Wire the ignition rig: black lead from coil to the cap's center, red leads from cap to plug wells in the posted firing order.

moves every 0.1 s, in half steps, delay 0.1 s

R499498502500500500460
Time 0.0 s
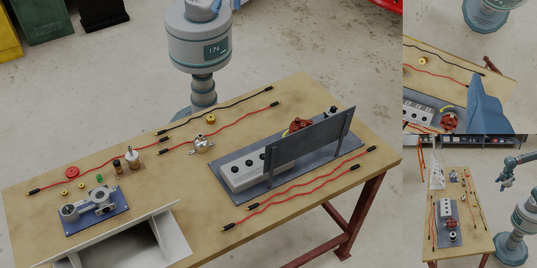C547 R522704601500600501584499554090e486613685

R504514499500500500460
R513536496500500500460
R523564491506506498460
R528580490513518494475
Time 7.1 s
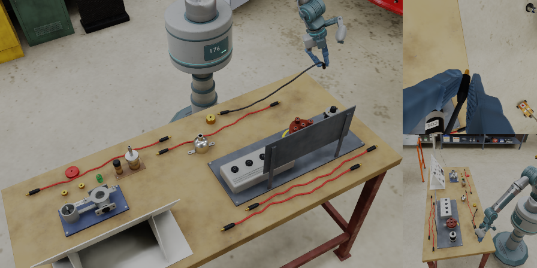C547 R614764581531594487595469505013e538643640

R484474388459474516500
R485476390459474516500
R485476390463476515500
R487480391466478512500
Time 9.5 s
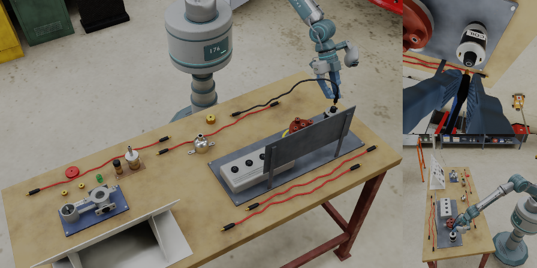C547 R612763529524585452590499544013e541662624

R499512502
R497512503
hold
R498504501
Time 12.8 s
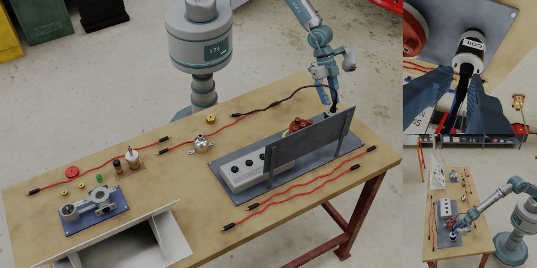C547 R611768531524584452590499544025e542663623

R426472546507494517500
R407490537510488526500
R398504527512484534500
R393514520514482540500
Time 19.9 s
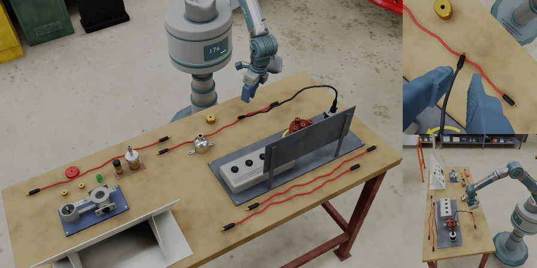C547 R530771547483598513560500580025e513653614

R451556516
R485546506501500504500
R502528499
hold
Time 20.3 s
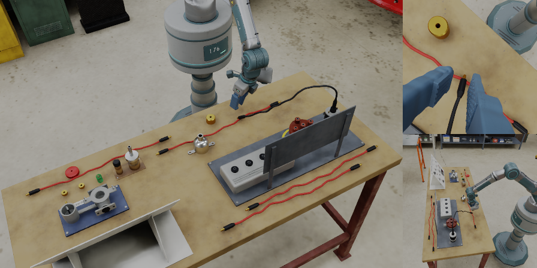C547 R521782549479596517562500578025e511658609

hold
hold
hold
R507512502
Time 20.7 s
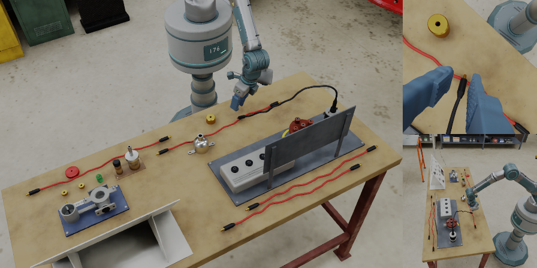C547 R521782549478596517562500578025e512659608

R511526501501502502500
R513536501
R512534499501502502500
R510536499
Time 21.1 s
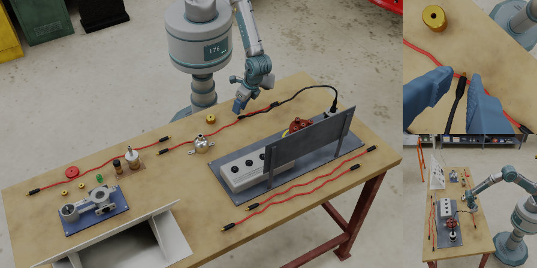C547 R523788549478596518563500578025e513663606

R510536499
R508530500
R506520500
R502510501
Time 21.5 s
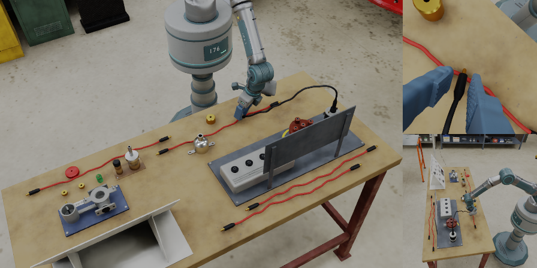C547 R525796548477596518563500578025e515669604

hold
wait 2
R501496502500500500475
hold
hold
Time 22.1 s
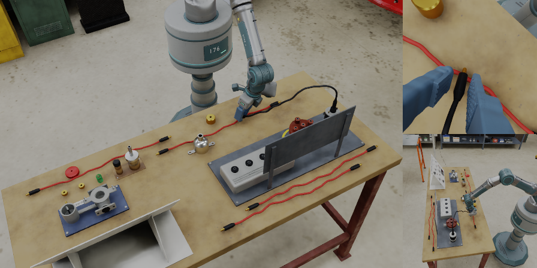C547 R525797548477596518563500578025e516670603

hold
hold
hold
hold
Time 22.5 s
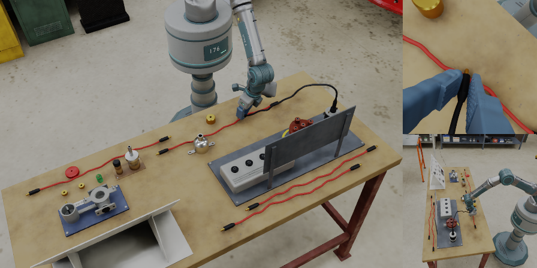C547 R525797548477596518563500578013e516670603

hold
R501472502
R506446500499500498500
R528428488493500490500
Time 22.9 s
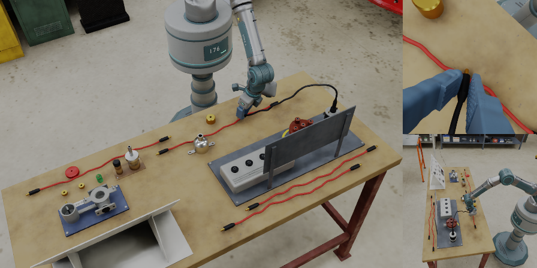C547 R525795548477596518563500578013e516669604

R552428477484502480500
R573434464479504469500
R584442459474506462500
R589450454472508460500
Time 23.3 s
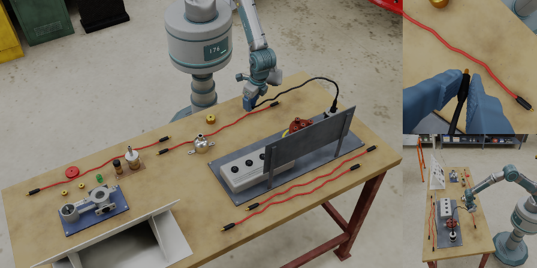C547 R535781543490599509564499577013e514659609

R588454452472508460500
R590456451472508462500
R590456451471510465500
R592458451472510467500
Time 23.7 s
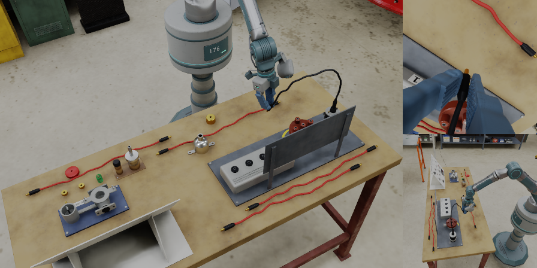C547 R553772532517598490568496573013e514654613

R591464449471510471500
R590476445474508474500
R584492445478506481500
R564508455487502489500
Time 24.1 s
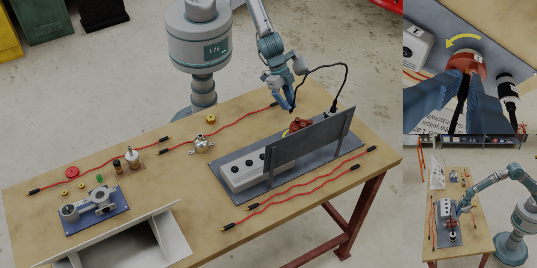C547 R572765521534589470572496569013e517654614

R541516468
R518512484
R505502496499500498500
hold
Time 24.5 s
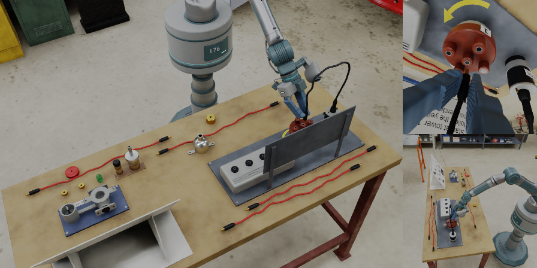C547 R581768513538586464573496569013e522662611

hold
R499500504
hold
R499502502
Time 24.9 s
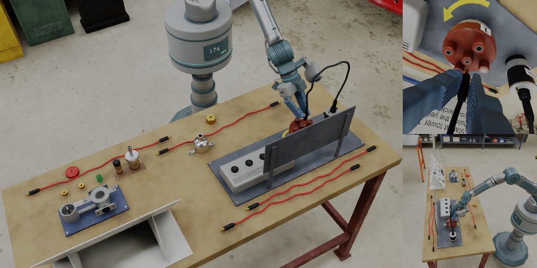C547 R581768513538585464573496569013e522662610

R494510502498500501500
R494516502
R497514503
R499512502
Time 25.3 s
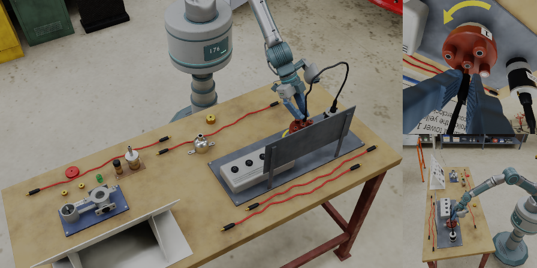C547 R581770513538585464573497569013e522663610

R499512502
R499512502
hold
R501504502
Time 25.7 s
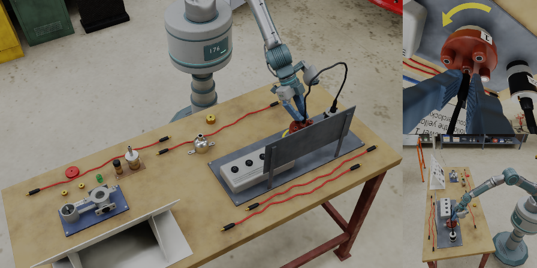C547 R581772513538585464573497569013e522664609

hold
hold
R501510502
R501520502
R501528502
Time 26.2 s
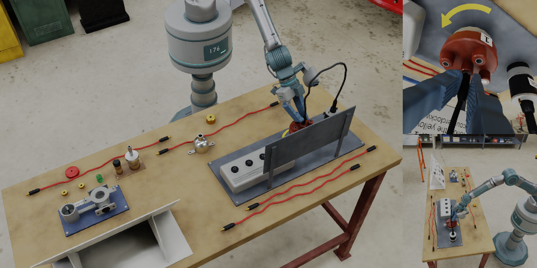C547 R581774513538585463573497569013e522664609

R502532501
R502530499
R502528499
R501518502
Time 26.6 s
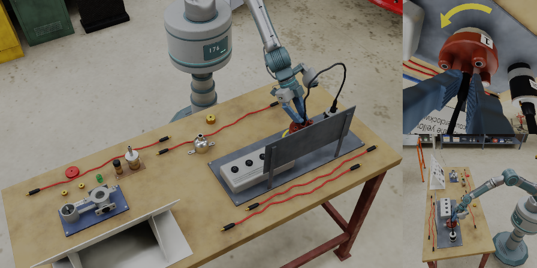C547 R581775513539584462573497569013e522666608

R501510502
R501506502
hold
hold
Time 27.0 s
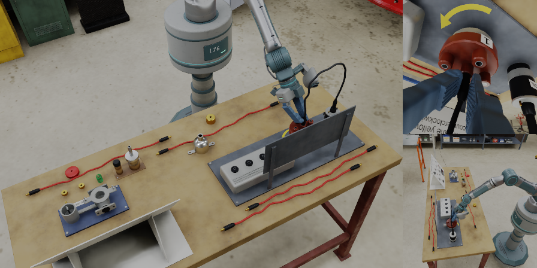C547 R581775513538585463573497569013e522665608

R501500502
R501496502
R501494502
hold
hold
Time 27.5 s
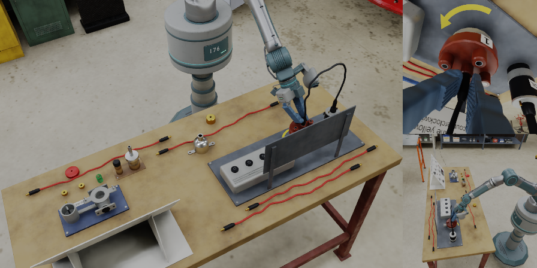C547 R581775513538585464573497569013e522665609

R501496504500500500513
R504496505
hold
hold
hold
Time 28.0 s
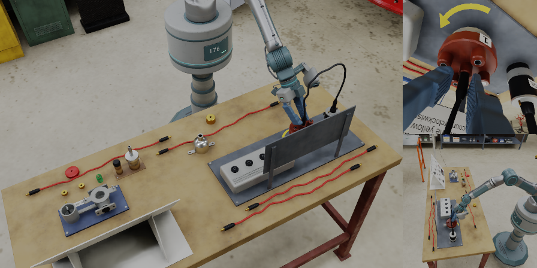C547 R581774513538585464573497569026e522665609

hold
hold
R499498502
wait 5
R497498505
hold
R499496502
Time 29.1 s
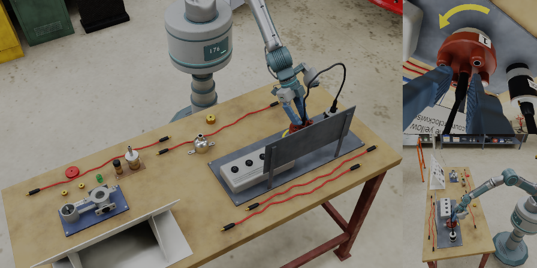C547 R581775514538585464573497569026e522665609

hold
R497494505
R486480517
R471460529502502501500
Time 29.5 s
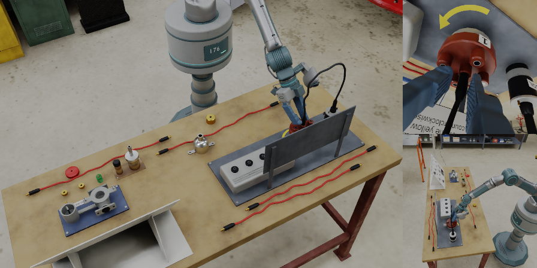C547 R581774514538585464573497569026e522664609

R462434540505502503500
R462418548507502502500
R468408549
R475402545504500501500
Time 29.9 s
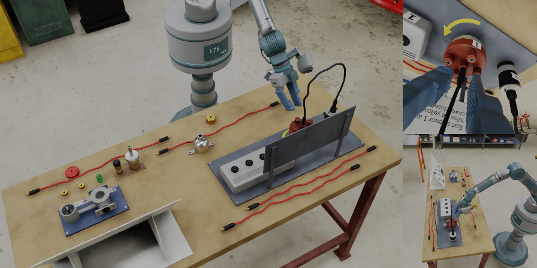C547 R574760522537587466574495567026e518652616

R482400540
R486398539
R491396540498498501500
R490396538
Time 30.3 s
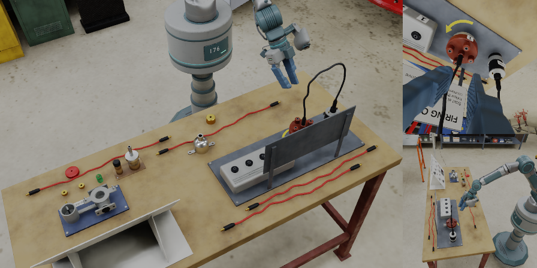C547 R570740530537587467574495567026e512639627

R490396538498498501500
R490402536498500499500
R492420529496500499500
R495442520496500499500
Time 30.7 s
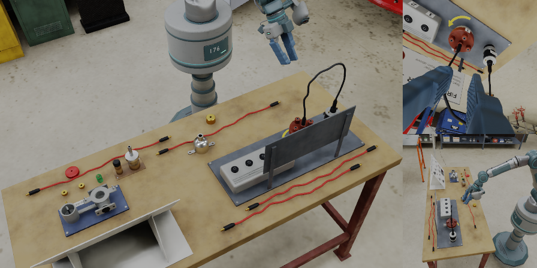C547 R568719538538586465573496568026e507628640

R499470511
hold
hold
hold
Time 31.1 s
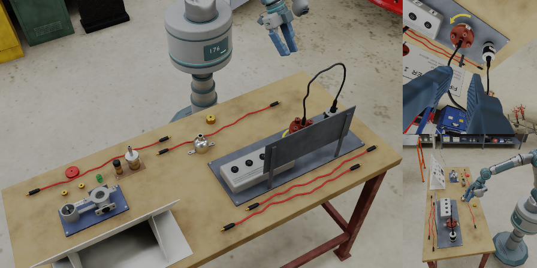C547 R568714539538585464573497568026e505626644

B503496500
B508488500
R498498499 B514479500
B519471501
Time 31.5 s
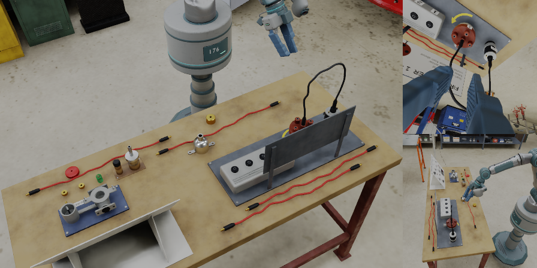C547 R567714536537585463573497568026e504626642

B524464501
B528457501
B532452501
B536447501
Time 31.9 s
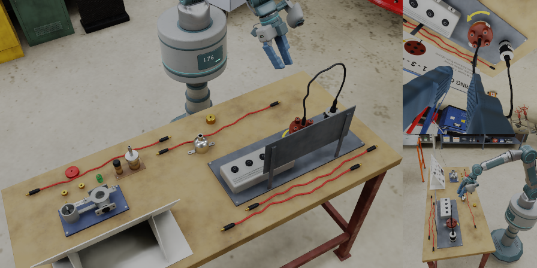C547 R560714519538585464573497568026e498626626

B538444501
B539441501
B540441501
B540441501
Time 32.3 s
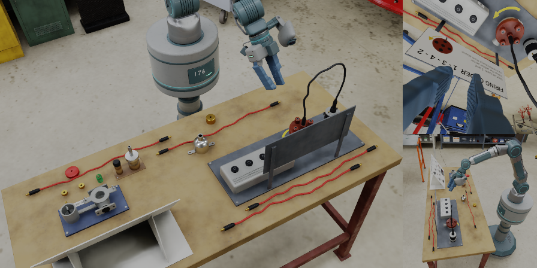C547 R549714493538585464573497569026e487626601

B538443501
B535446501
B533451500
B530456500
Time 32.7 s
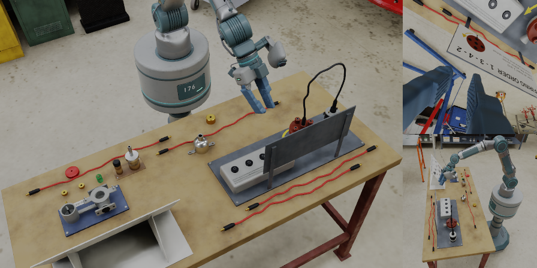C547 R538714467538585464572497569026e476626575

B525462501
B520470501
B515478500
B509486500
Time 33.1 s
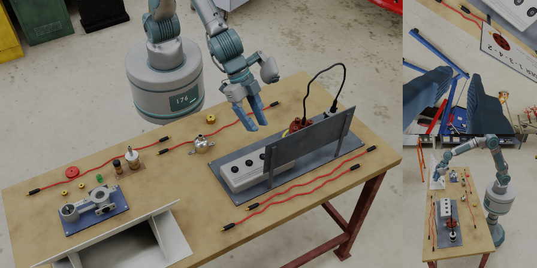C547 R531714450538585464572496569026e468626557

hold
hold
hold
hold
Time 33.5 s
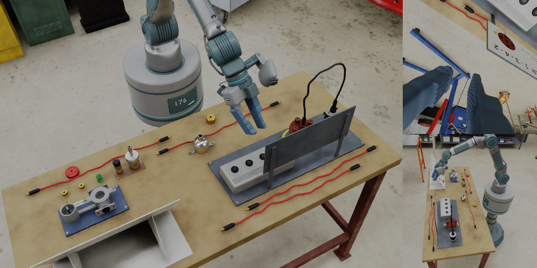C547 R531714449538585464572497569026e466625553

hold
hold
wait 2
R499504502
R499518502e503522495
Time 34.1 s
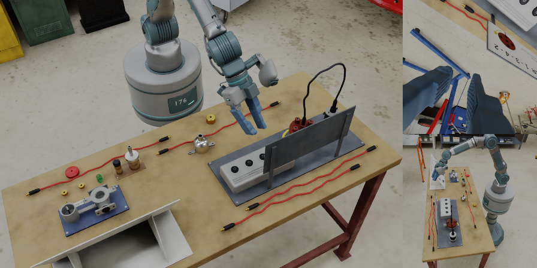C547 R531714448538585464572497569026e467626553

R499534502e503540495
R499546502e503550495
R501548502e504548493
R499546502e505546494
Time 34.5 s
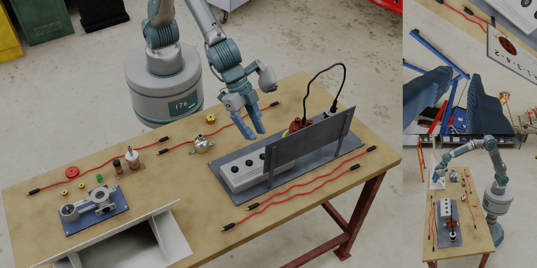C547 R531721448538585464572497569026e467632553

R499536502e501544498
R499520502e500538500
hold
hold
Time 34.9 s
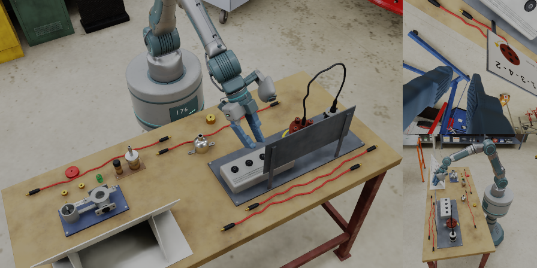C547 R530729448538585464572497569026e467640553

hold
hold
hold
R497522497
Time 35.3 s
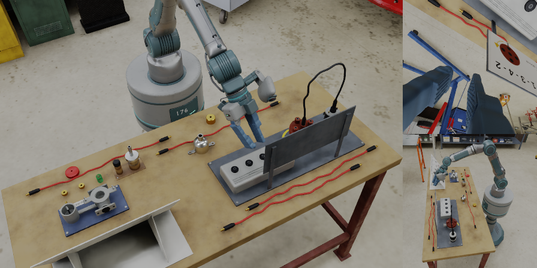C547 R531729448538585464572497569026e467641553

R494548493502502499500
R491566490515514496500
R491566490526528488500
R490556493531538485500
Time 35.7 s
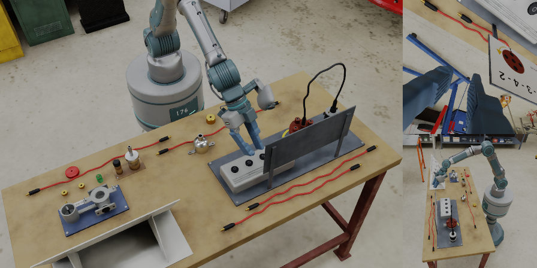C547 R530738447538586466575493566026e468643548

R493546496533540484500
R496538499533540484500
R495540497533542486500
R495540497533542486500
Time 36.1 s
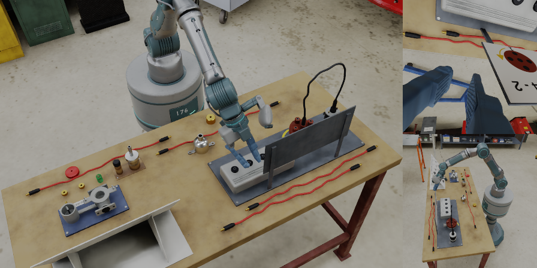C547 R528749445539589476588471538026e469649540

R495540497533540486500
R495540497533540486500
R494540495534540488500
R495540497534540488500
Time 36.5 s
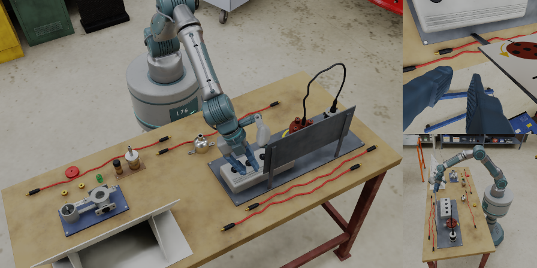C547 R527758444542589486590457502026e469655533

R495538497534540488500
R495538497534542488500
R497540497537540490500
R497540497537540490500
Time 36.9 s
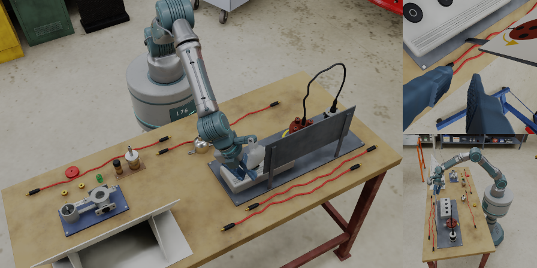C547 R526766443547588495581454464026e469662525

R496538495535540492500
R497538497535538492500
R499542498537538491500
R498552494537536491500
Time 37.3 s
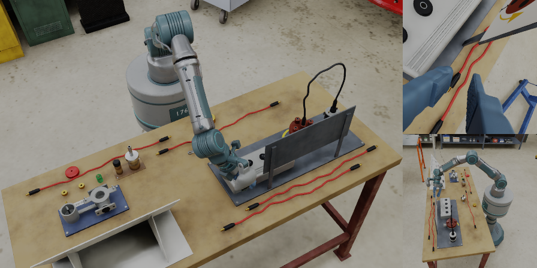C547 R526775442553585504563464432026e468670518

R498560492534532494500
R502558493520520496500
R505546494
R504524499500500500500
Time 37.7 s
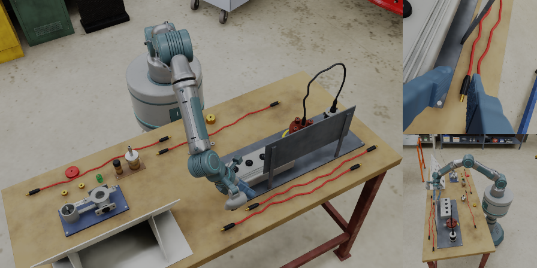C547 R525787440558581511544479413026e468681510

R502508501
hold
hold
hold
